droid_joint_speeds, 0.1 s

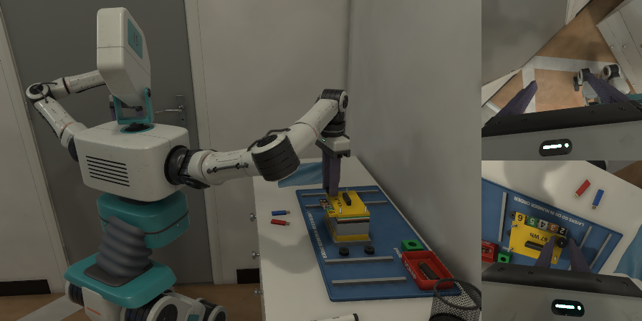R joints 45 117 -32 104 -67 100 -135, 261 -547 115, 0 0 -100, 72 69 0, 34. L joints -12 117 39 114 -55 100 -141, 334 338 157, 0 0 -100, 0 -100 0, 128. Torso joints 203. Base. Camera -716 -867 610, 79 50 -37, 52 -85 -6

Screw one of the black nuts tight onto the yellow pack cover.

[0.07, -0.05, 0.00, 0.01, -0.04, 0.07, -0.52, 0.86, 0.00, -0.02, -0.01, 0.00, -0.01, 0.00, -0.01, 0.00, 0.000, 0.000, 0.000, 0.00]
